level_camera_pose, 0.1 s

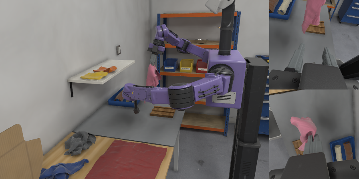R 100 319 1436, -30 95 -12, -91 -25 34, 2. L 40 476 1251, 33 47 82, 93 -1 -38, 45. Base. Camera 732, -1 32 95, 100 3 0
R525580609470595488409475534002 L510619563533547582593499462045 B500500500

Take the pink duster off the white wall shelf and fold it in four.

R525580609470595488409475534000
